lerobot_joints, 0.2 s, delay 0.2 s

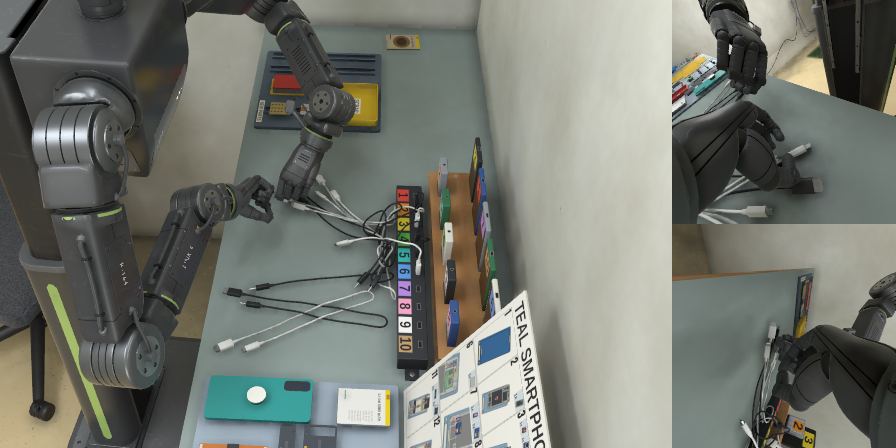R joints 9 32 -78 131 -14 -48 -28, 268 60 64, 74 16 -65, -21 98 0, 0, tips 14 33 90, 17 43 91, 5 37 57, -8 35 51, -18 34 46. L joints 40 58 -78 113 94 -63 -60, 275 161 23, -24 8 -97, 30 95 0, 10, tips 14 -24 90, 14 -55 91, 6 -36 62, -8 -34 55, -18 -33 50. Torso joints 795. Base. Camera 492 -991 1109, -7 70 -71, 99 11 0
{"right_j1.pos": 9.2, "right_j2.pos": 32.1, "right_j3.pos": -78.3, "right_j4.pos": 130.8, "right_j5.pos": -13.9, "right_j6.pos": -48.4, "right_j7.pos": -28.5, "right_grip.pos": 0, "right_thumb_x.pos": 14.2, "right_thumb_y.pos": 33.5, "right_thumb_z.pos": 90.4, "right_index_x.pos": 17.0, "right_index_y.pos": 42.7, "right_index_z.pos": 91.0, "right_middle_x.pos": 5.3, "right_middle_y.pos": 36.6, "right_middle_z.pos": 57.5, "right_ring_x.pos": -8.3, "right_ring_y.pos": 35.1, "right_ring_z.pos": 50.7, "right_little_x.pos": -18.3, "right_little_y.pos": 33.9, "right_little_z.pos": 45.9, "left_j1.pos": 39.6, "left_j2.pos": 57.8, "left_j3.pos": -77.6, "left_j4.pos": 113.3, "left_j5.pos": 94.1, "left_j6.pos": -63.0, "left_j7.pos": -60.3, "left_grip.pos": 12, "left_thumb_x.pos": 13.9, "left_thumb_y.pos": -23.5, "left_thumb_z.pos": 90.0, "left_index_x.pos": 14.5, "left_index_y.pos": -55.4, "left_index_z.pos": 91.0, "left_middle_x.pos": 5.6, "left_middle_y.pos": -36.1, "left_middle_z.pos": 62.1, "left_ring_x.pos": -8.5, "left_ring_y.pos": -33.5, "left_ring_z.pos": 55.2, "left_little_x.pos": -18.3, "left_little_y.pos": -32.6, "left_little_z.pos": 49.8, "t1.pos": 794.8, "forward.pos": 0.0, "left.pos": 0.0, "turn_left.pos": 0.0}

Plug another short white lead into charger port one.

{"right_j1.pos": 9.5, "right_j2.pos": 33.6, "right_j3.pos": -83.3, "right_j4.pos": 130.4, "right_j5.pos": -12.0, "right_j6.pos": -44.3, "right_j7.pos": -32.0, "right_grip.pos": 0, "right_thumb_x.pos": 15.2, "right_thumb_y.pos": 35.6, "right_thumb_z.pos": 89.2, "right_index_x.pos": 17.1, "right_index_y.pos": 41.2, "right_index_z.pos": 90.0, "right_middle_x.pos": 5.3, "right_middle_y.pos": 36.6, "right_middle_z.pos": 57.4, "right_ring_x.pos": -8.3, "right_ring_y.pos": 35.1, "right_ring_z.pos": 50.6, "right_little_x.pos": -18.1, "right_little_y.pos": 34.0, "right_little_z.pos": 45.9, "left_j1.pos": 37.5, "left_j2.pos": 57.0, "left_j3.pos": -78.5, "left_j4.pos": 111.2, "left_j5.pos": 92.6, "left_j6.pos": -61.2, "left_j7.pos": -63.1, "left_grip.pos": 13, "left_thumb_x.pos": 14.1, "left_thumb_y.pos": -24.3, "left_thumb_z.pos": 90.9, "left_index_x.pos": 14.5, "left_index_y.pos": -54.1, "left_index_z.pos": 92.0, "left_middle_x.pos": 5.6, "left_middle_y.pos": -36.1, "left_middle_z.pos": 62.2, "left_ring_x.pos": -8.2, "left_ring_y.pos": -34.0, "left_ring_z.pos": 55.6, "left_little_x.pos": -18.1, "left_little_y.pos": -33.1, "left_little_z.pos": 49.6, "t1.pos": 794.8, "forward.pos": -0.1, "left.pos": -0.2, "turn_left.pos": 0.0}
